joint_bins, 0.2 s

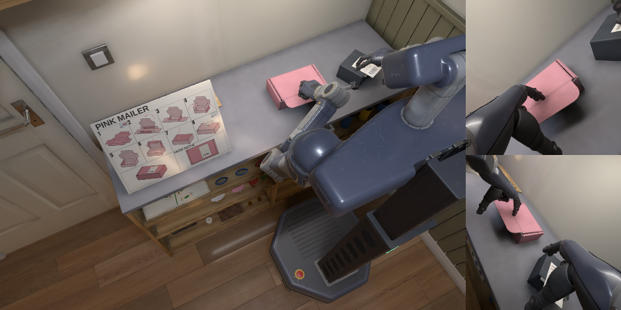R joints 101 59 -84 118 79 -66 -20, 401 -301 971, 12 7 -99, 85 50 14, 96, tips 15 -12 123, 24 105 125, 6 106 126, -10 40 66, -21 39 60. L joints -7 30 -53 102 -12 -97 55, 433 -60 913, 11 -1 -99, -99 6 -11, 96, tips 15 12 123, 23 -97 126, 6 -106 125, -10 -40 66, -22 -39 60. Torso joints 592. Base. Camera -185 518 1961, 44 -17 -88, -42 -91 -4

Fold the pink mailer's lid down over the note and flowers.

116 111 143 129 111 110 137 249 128 133 129 128 121 129 128 122 128 128 128 128 128 128 128 127 129 129 129 129 126 128 255 128 128 128 127 129 129 128 128 128 128 128 128 128 128 128 126 128 128 128
